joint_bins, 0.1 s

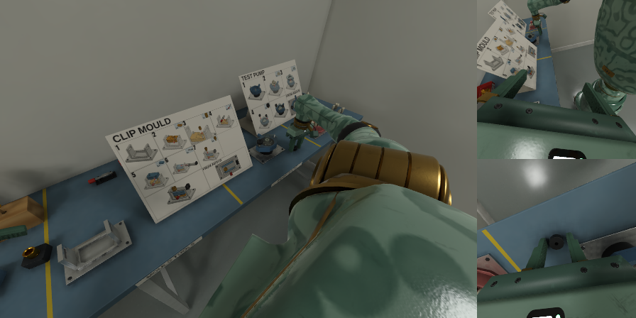R joints -5 68 18 52 98 -98 11, 256 -744 18, 0 0 -100, 39 92 0, 38. L joints 54 37 -38 111 -95 95 -98, 382 53 279, -29 -84 -46, -81 47 -35, 110. Torso joints 371. Base. Camera 102 -68 552, 42 -59 -69, -82 -58 0

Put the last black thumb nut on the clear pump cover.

128 128 128 128 128 128 128 1 128 128 128 128 128 128 128 255 128 128 128 128
